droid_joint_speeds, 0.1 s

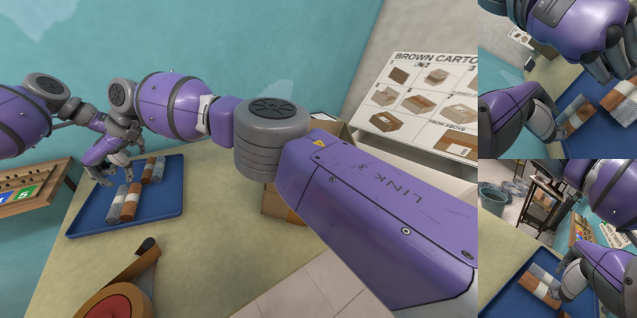R joints 125 -14 -90 42 118 -65 -48, 536 233 101, 3 0 -100, -14 99 0, 14, tips 15 26 124, 15 68 125, 6 43 75, -10 40 66. L joints 119 35 -74 44 113 -80 -87, 673 238 102, 26 0 -97, -2 100 0, 15, tips 15 -26 124, 15 -67 125, 7 -43 75, -10 -40 66. Torso joints 361. Base. Camera 191 -16 394, 78 -15 -60, -19 -98 0

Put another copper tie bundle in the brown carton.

[0.01, 0.02, 0.00, 0.05, -0.01, 0.02, 0.03, 0.85, 0.000, 0.000, 0.000, 0.000, 0.000, 0.000, 0.000, 0.000, 0.000, 0.000, 0.000, 0.000, 0.00, 0.03, 0.00, 0.05, 0.00, 0.01, 0.03, 0.85, 0.000, 0.000, 0.000, 0.000, 0.000, 0.000, 0.000, 0.000, 0.000, 0.000, 0.000, 0.000, 0.000, 0.000, 0.000, 0.00]
